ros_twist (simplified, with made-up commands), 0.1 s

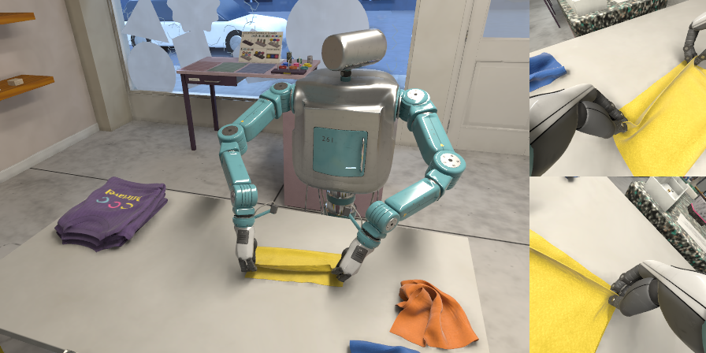R 638 -174 826, -26 4 -96, 96 9 -26, 0, tips 18 48 121, 25 55 125, 5 50 123. L 595 77 829, -34 -43 -84, -94 9 33, 0, tips 15 -43 124, 21 -50 126, 4 -47 126. Base. Camera 1457 180 1618, -82 -30 -48, -32 95 -4

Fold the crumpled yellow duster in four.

right_twist: {linear: {x: 0.000, y: 0.000, z: 0.000}, angular: {x: -0.02, y: 0.04, z: 0.00}}
right_gripper: {position: 0.000}
right_thumb: {thumb_x: 0.000, thumb_y: 0.000, thumb_z: 0.000}
right_index: {index_x: 0.000, index_y: 0.000, index_z: 0.000}
right_middle: {middle_x: 0.000, middle_y: 0.000, middle_z: 0.000}
left_twist: {linear: {x: 0.000, y: 0.000, z: 0.000}, angular: {x: 0.00, y: 0.00, z: 0.00}}
left_gripper: {position: 0.000}
left_thumb: {thumb_x: 0.000, thumb_y: 0.000, thumb_z: 0.000}
left_index: {index_x: 0.000, index_y: 0.000, index_z: 0.000}
left_middle: {middle_x: 0.000, middle_y: 0.000, middle_z: 0.000}
cmd_vel: {linear: {x: 0.000, y: 0.000}, angular: {z: 0.00}}
